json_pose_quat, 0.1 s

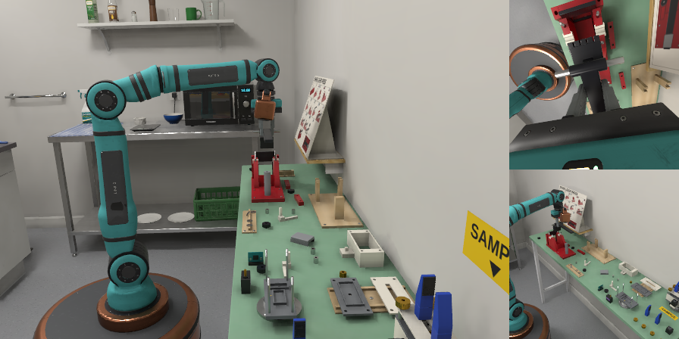R 546 239 234, 1 -1 -100, 98 18 0, 28. Camera 761 -1204 490, -17 95 -26, 98 17 -3
{"arm": {"position": [0.546, 0.239, 0.234], "rotation": [0.004, 0.640, 0.768, -0.001], "gripper": 0.028}}

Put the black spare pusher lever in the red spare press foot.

{"arm": {"position": [0.533, 0.283, 0.189], "rotation": [0.000, 0.640, 0.769, 0.000], "gripper": 0.001}}
